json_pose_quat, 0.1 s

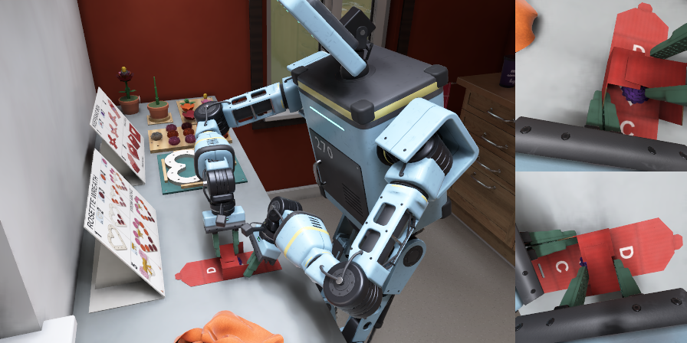R 416 -24 56, 3 18 -98, 99 -14 0, 43. L 379 40 17, 51 -5 -86, -14 -99 -3, 1. Base. Camera 702 914 860, -33 -81 -49, -92 39 -2
{"right": {"position": [0.416, -0.024, 0.056], "rotation": [0.058, -0.753, -0.652, -0.068], "gripper": 0.043}, "left": {"position": [0.379, 0.040, 0.017], "rotation": [0.006, 0.961, -0.073, 0.265], "gripper": 0.001}, "base": [0.000, 0.000, 0.000]}

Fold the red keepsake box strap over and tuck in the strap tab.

{"right": {"position": [0.416, -0.025, 0.055], "rotation": [0.057, -0.753, -0.652, -0.068], "gripper": 0.061}, "left": {"position": [0.378, 0.041, 0.017], "rotation": [0.003, 0.962, -0.075, 0.263], "gripper": 0.000}}
